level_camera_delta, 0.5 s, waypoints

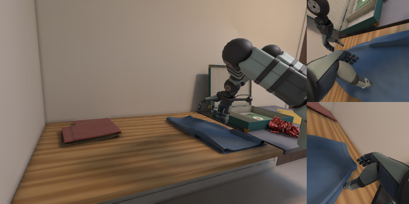R 348 284 1107, -29 96 -2, -79 -22 58, 72, tips 13 -3 104, 18 81 105, 4 81 105, -10 82 102. L 380 273 877, -8 99 -13, -16 -14 -98, 72, tips 13 3 104, 18 -81 105, 3 -81 105, -10 -82 102. Base. Camera 1156, 1 22 98, 100 -5 0

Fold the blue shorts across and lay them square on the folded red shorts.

R589540386495546467501t500500500i500500500m500500500r500500500 L355532534519449475499t500500500i500500500m500500500r500500500
